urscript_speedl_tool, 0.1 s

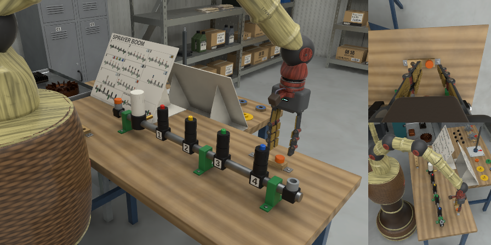R 286 484 851, -1 100 0, 72 1 -70, 46. Base. Camera 558, 0 43 90, 100 0 0

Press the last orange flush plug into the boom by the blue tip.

speedl(in_tool([-0.002, -0.002, 0.014, 0.00, 0.00, 0.00]), a=5)
rq_move(166)
set_base([0.000, 0.000, 0.00])
